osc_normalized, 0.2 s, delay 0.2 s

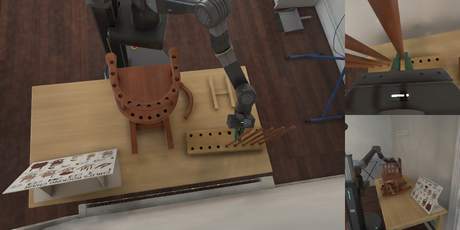R 575 -601 213, 11 -65 -75, -99 -16 0, 10. Base. Camera 231 -891 1303, 3 32 -95, 99 12 7

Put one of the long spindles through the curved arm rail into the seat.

[0.000, 0.006, 0.160, 0.000, 0.000, 0.000, 1.00, 0.000, 0.000, 0.000]
